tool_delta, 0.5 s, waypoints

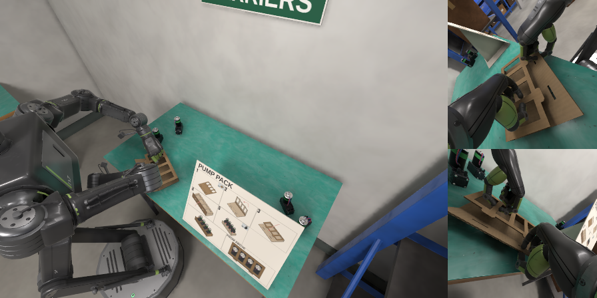R -418 860 533, 29 95 13, 86 -32 40, 0, tips 17 34 107, 20 53 104, 7 43 68, -10 40 61, -21 39 55. L -401 849 664, -1 100 0, -57 0 82, 3, tips 15 -34 106, 18 -59 108, 6 -45 63, -10 -43 57, -22 -41 51. Base. Camera 1675, -4 76 65, 100 5 0

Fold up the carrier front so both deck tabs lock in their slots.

R500511494533499500500t502516490i501491497m500500496r500501496l500501498 L500500501500500500498t506480488i504517489m500500500r500500501l500500500 B500500500
